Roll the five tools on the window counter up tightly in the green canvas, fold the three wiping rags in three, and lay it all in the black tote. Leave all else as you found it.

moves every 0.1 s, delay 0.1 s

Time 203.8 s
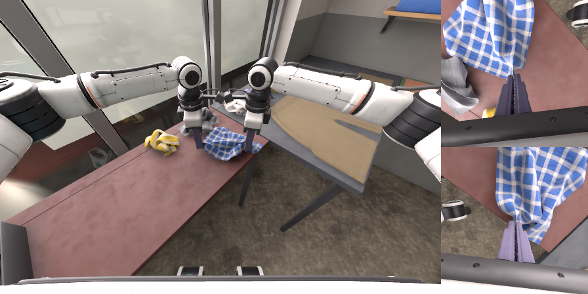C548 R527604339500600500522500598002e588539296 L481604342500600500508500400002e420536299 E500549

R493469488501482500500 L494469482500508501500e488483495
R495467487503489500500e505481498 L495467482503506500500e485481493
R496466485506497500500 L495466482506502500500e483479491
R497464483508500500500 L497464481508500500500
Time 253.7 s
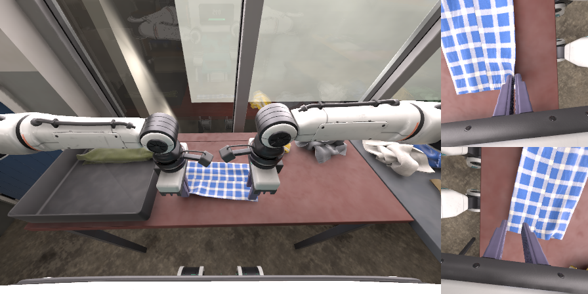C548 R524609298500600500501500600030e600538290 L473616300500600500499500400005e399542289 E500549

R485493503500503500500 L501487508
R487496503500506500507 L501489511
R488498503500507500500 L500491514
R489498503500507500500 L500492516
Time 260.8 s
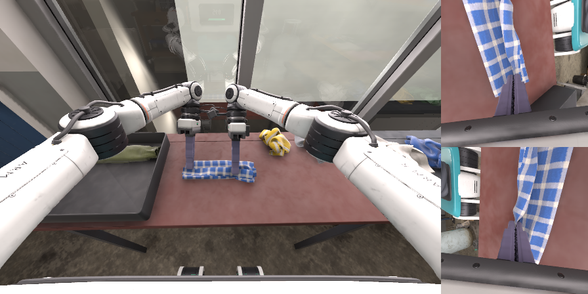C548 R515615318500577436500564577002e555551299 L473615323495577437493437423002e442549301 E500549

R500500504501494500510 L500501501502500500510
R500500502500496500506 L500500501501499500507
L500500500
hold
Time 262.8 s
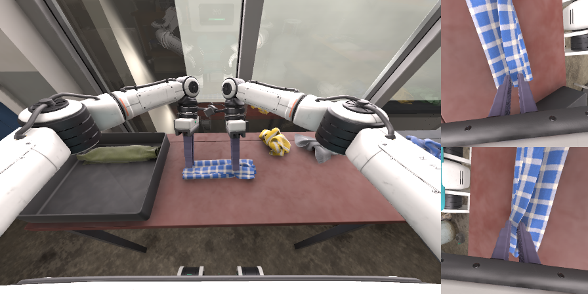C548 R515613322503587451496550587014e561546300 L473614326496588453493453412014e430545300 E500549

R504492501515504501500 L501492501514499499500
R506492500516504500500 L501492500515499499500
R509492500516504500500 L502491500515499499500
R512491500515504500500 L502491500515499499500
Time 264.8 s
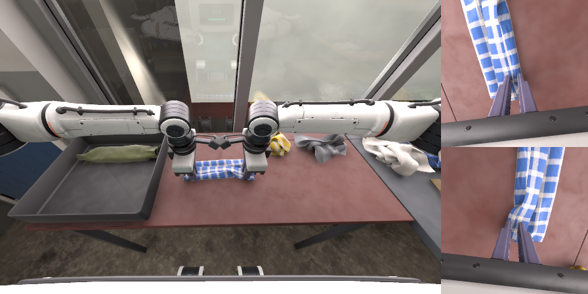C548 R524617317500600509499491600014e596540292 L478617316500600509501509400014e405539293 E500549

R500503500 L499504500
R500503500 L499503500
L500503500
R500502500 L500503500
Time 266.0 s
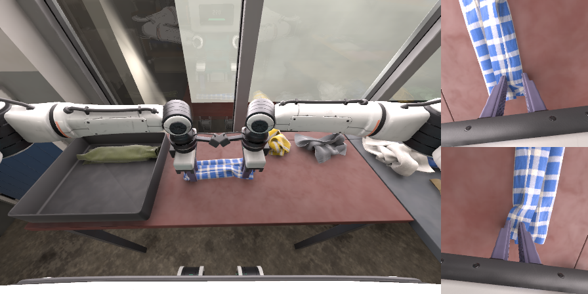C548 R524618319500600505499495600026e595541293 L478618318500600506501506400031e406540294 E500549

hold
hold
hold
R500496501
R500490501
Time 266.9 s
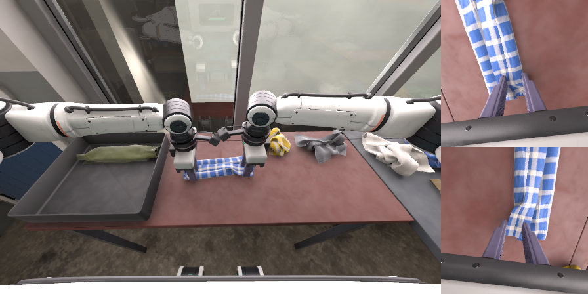C548 R524614320500600505499495600031e595539293 L478618318500600505501505400031e406540294 E500549

R501499505503500500500
R501500504503500500500
R501504503
R500508501
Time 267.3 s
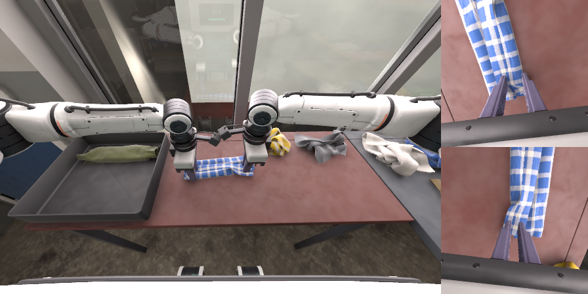C548 R525613322500600509499491600014e596538293 L478618318500600505501505400031e406540294 E500549

R500511500
R500510500
R500508500
R500505500
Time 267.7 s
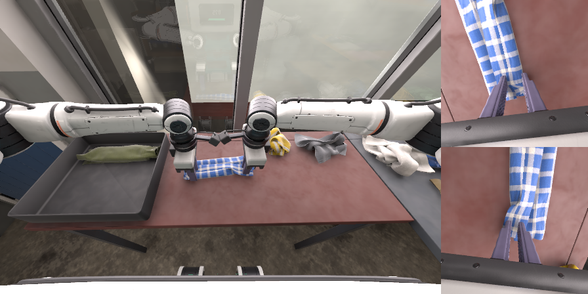C548 R525617322500600510499490599014e596540293 L478618318500600505501505400031e406540294 E500549

R500503500
R500503500499500500505
R500503502
R500503503498500500511
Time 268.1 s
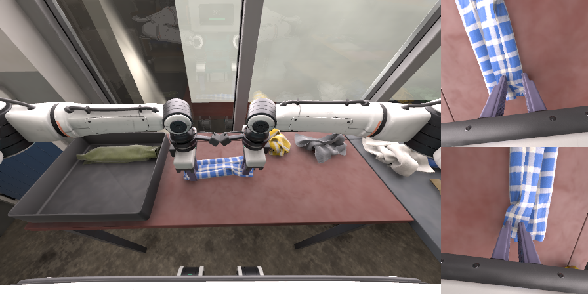C548 R525618322500600510499490600014e595541293 L478618319500600505501505400031e406540294 E500549

R500503503497500500500
R500503503497500500506
R500503503e498498501
R500503503499500500500
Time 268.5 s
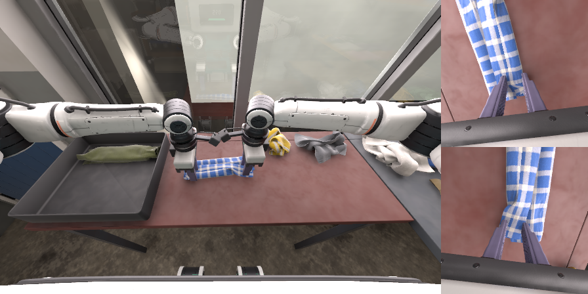C548 R525618324500600507499493600031e594541293 L478618319500600505501505400031e406540294 E500549

hold
hold
hold
R500503502500500500506 L500502502500500500506
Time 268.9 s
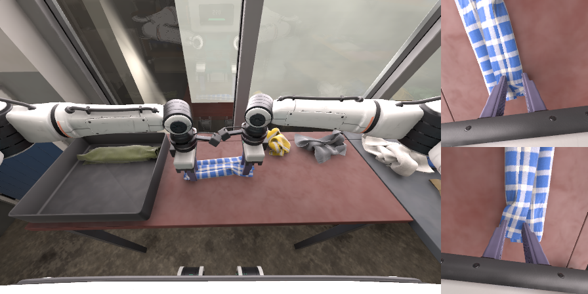C548 R525618324500600505499495600031e594541294 L478619319500600505501505400031e406541294 E500549

R500503504499500500512 L500502503499500500512
R500503505 L499502504
R500503504499500500518 L499502505499500500518
R500503502 L499502504
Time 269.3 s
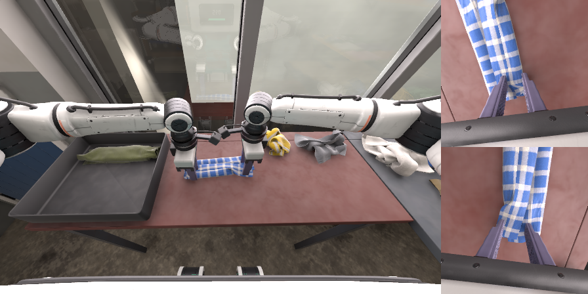C548 R524618326500600504499496600049e593541294 L478619320500600504501504400039e407541294 E500549

R500503503500500500506 L500501504499500500506
R500503504 L500501504
R500503503 L500502504
R500503503500500500500
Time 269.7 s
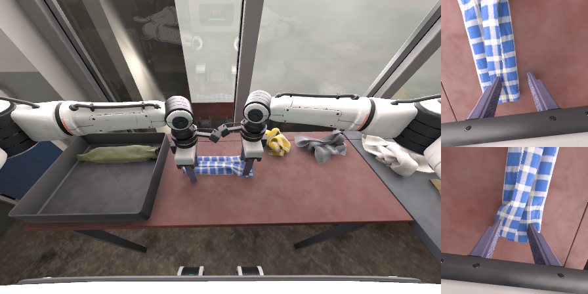C548 R524618327500600504499496600055e592541294 L478619321500600503501503400054e407541294 E500549

hold
hold
hold
R501503499500500500494 L500495501499500500500
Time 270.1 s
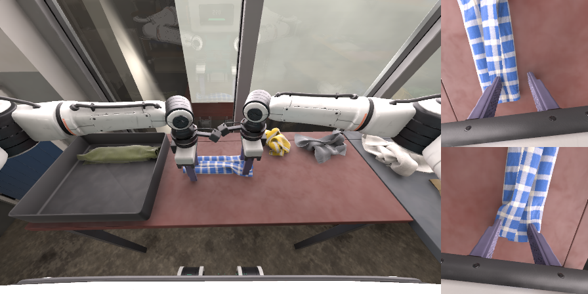C548 R524618327500600503499497600055e592541294 L478619322500600503501503400054e408541295 E500549

R501503497501500500490 L500489500498500500500
R501503496501500500490 L500489500498500500500
R501503496 L500492502497500500500
R500502498499500500497 L498496514496500500500
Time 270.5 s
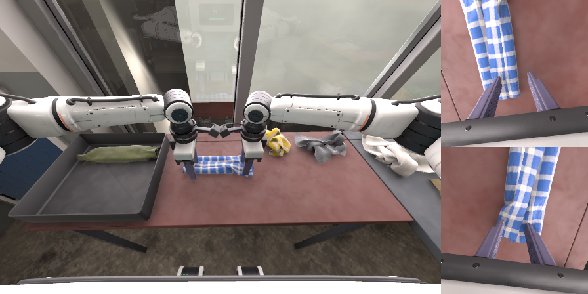C548 R525618326500600504499496600044e593541294 L478615321500600501501501400055e408540295 E500549

R500502498497500500500 L496499523494500500500
R500501499496500500500 L497502517
R500501500496500500500 L499503506498500500500
R500501500496500500500 L500504500
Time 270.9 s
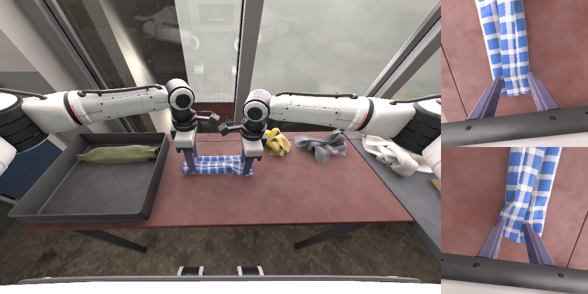C548 R525618326500600500499500600041e592541294 L477615328500600494501494400055e411540296 E500549

R500500500496500500500 L500506500e500499500
R500500501497500500500 L500508500500500500500
R500501501497500500500 L500508500
R500501501 L500506500
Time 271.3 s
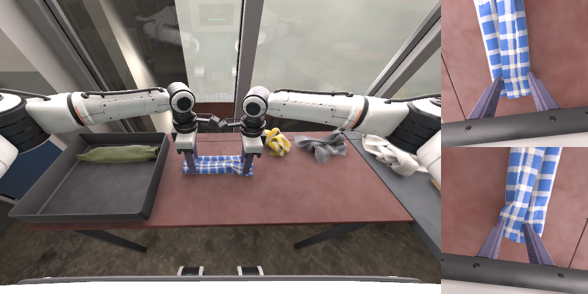C548 R525618326500600494499506600041e590542295 L477617328500600494501494400055e412540296 E500549

R500501501499500500503
R500501500500500500503
hold
R500502501500500501497
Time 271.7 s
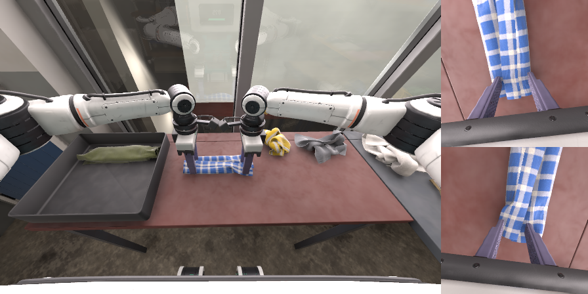C548 R525618326501600493499507600044e590542295 L477618328500600494501494400055e412541296 E500549

hold
hold
R500501500500500500496
hold
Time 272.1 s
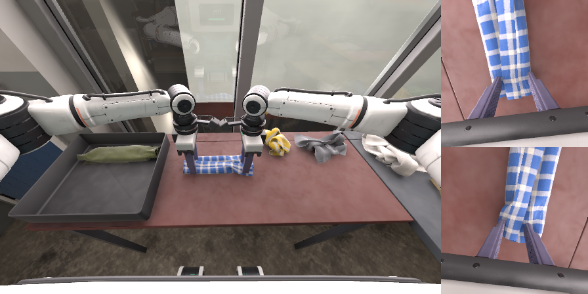C548 R525618326500600493499507600040e590542295 L477618328500600494501494400054e412541296 E500549

R500501500500500500503
R500501500 B499500500
B492500500
R500501499499500500500 B480500500
B466500500
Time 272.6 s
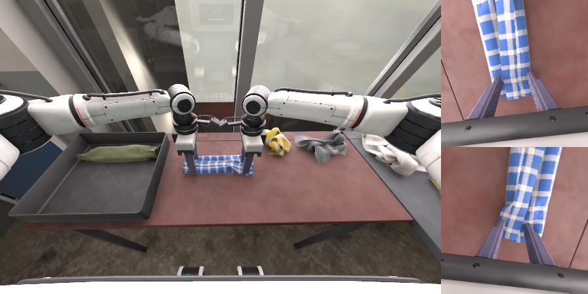C548 R525618326500600494499506600043e590542294 L477618328500600494501494400055e412541296 E500549

L500501498499500500500 B454500500
B445500500
B441500500
B441500500
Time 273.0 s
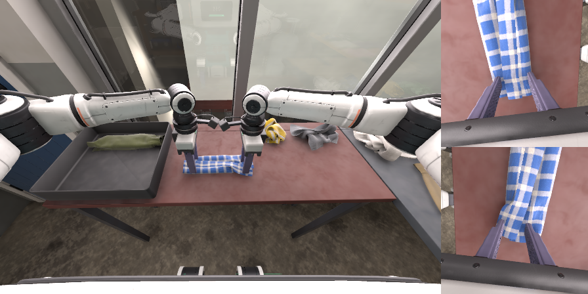C548 R525618326500600493499507600043e590542295 L476618328500600493501493400055e412541296 E500549

B446500499
B453500499
B464500500
B477500500
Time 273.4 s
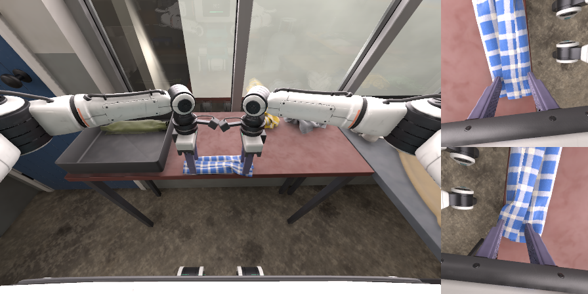C548 R525618326500600493499507600043e590542295 L477618328500600493501493400055e412541296 E500549

hold
hold
L500501501
hold
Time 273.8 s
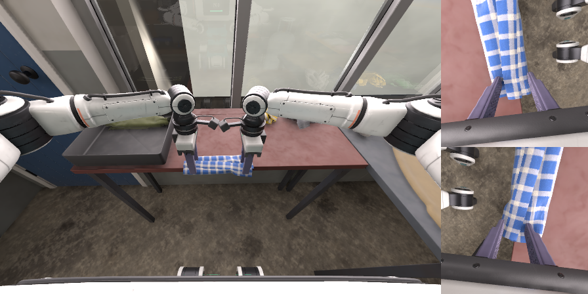C548 R524618326500600493499507600043e590542295 L477618328500600493501493400054e412541296 E500549

hold
hold
R500500500 L500500500
hold
hold
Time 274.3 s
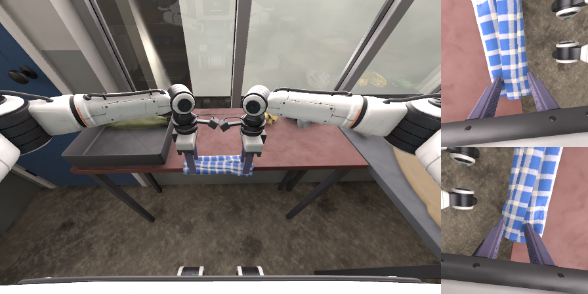C548 R525618326500600493499507600043e590542295 L477618328500600493501493400055e412541296 E500549

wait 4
R500492500503500500506 L500492500503500500500
R500484499506500500512 L500484499506500500505
R500483499507500500500 L500483499507500500500
R500489499507500500515 L500488499507500500513
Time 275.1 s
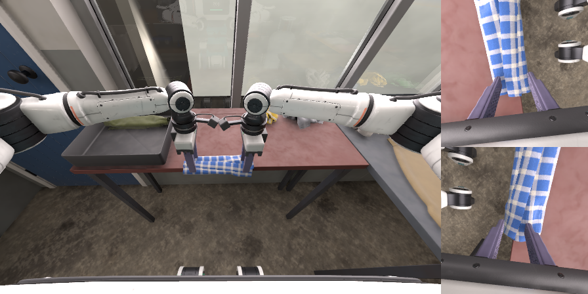C548 R524614326500600498499502600049e592540294 L477615328500600497501497400055e410539295 E500549

R499494499512500500500 L500494497511500500500
R498498496516500500509 L499498496516500501507
R496499494518500500500 L500499493519500501500
R494499495519500501508 L500499492519500500508
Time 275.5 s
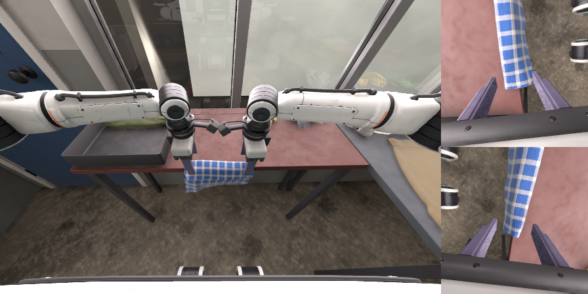C548 R524611325500599515499485599073e596538293 L476611327499599515501515401075e406536294 E500549

R493500495519500501500 L500500492518500500500
R493500494518500500509 L501500492518500501507
R495500495518500500500 L500501494518500501500
R496501497518500500500e491506504 L500501496518500500500e505506503
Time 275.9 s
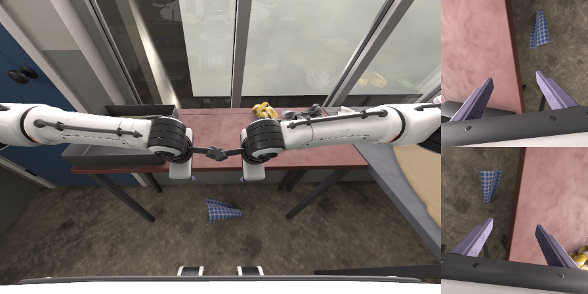C548 R521611323500590543499457590090e596539293 L477611323499590543501543410090e403537292 E500549

R498504499515500500500e491507504 L500503499516500500500
R499507501513500501500 L500507501513500501500
R500511503512500500500 L500512502511500501500
R500514502511500500500 L500514502511500500500
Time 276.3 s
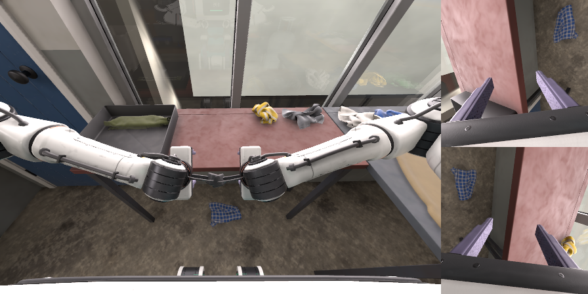C548 R520613322499577563500437577090e592542294 L477613322499577563501563423090e406541293 E500549

R500514503511500500500 L499514503511500500500
R500512505510500500500 L500512505510500500500
R500509511506500500500 L500509510507500500500
R499506516 L500506515
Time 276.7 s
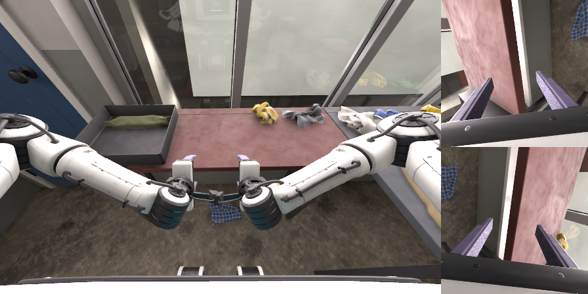C548 R520618323499566575499425566090e588550295 L477618324499566575501575434090e409549294 E500549

R500503518 L500503517
R500501517500500500488 L499501515499500500488e499494500
R500499509 L500499508e499493501
R500496500500500500475 L500496500500500500475
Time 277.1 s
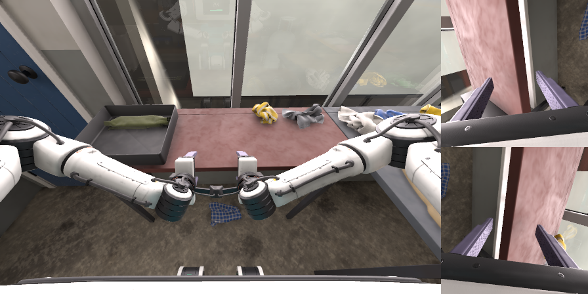C548 R520620331500564576499424564090e589550294 L477620330499564577501577436090e409549294 E500549

R500494496 L500494495
R500493495500500500471 L500492495500500500484
R500493494e500496501 L500493495
R500495494500500500487e499494502 L500495495500500500487
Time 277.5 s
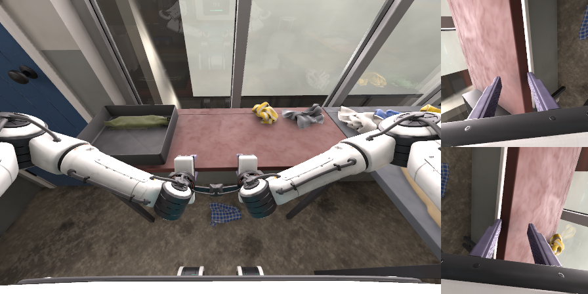C548 R520618330499564576499424564053e589549294 L477618329499564576501576436053e409547294 E500549

R500496495e499497501 L500496495
R500496496e500500500 L500497495
R500498497
L500500499
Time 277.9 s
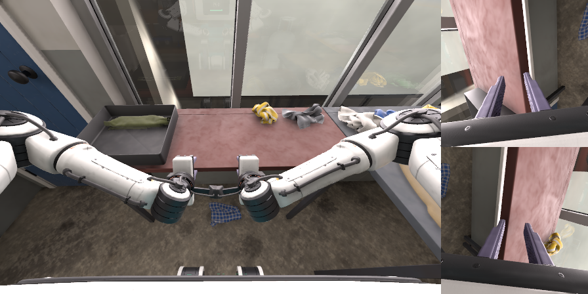C548 R520616328499564577499423564040e589548295 L477616327499564577501577436040e409547294 E500549

hold
hold
hold
R508492492494500500500 L499494491494500500500
R515483483487501500500 L498488483487501500500
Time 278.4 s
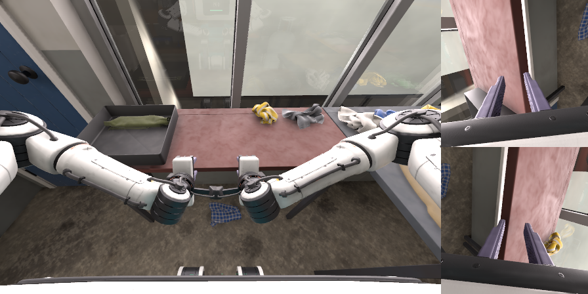C548 R520616327499565576499424565040e589548295 L476616326499565576501576435040e409547294 E500549

R517481478485501500500 L498485480485501500500
R518486478485501500500 L498486480485501500500
R519491479484501500500 L497487481484501500500
R520494479484501500500e523483486 L496488481484501500500e493489496
